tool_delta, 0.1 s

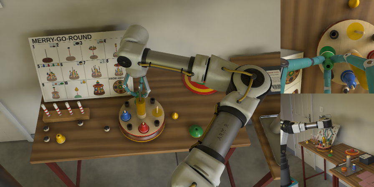R -42 859 615, 0 100 -1, -31 -1 -95, 14, tips 0 -12 198, 12 7 199, -12 7 199. Base. Camera 979, -4 81 58, 100 4 0

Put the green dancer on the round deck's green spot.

R500500508500500500486t500510497i484493494m515491493 B500500500
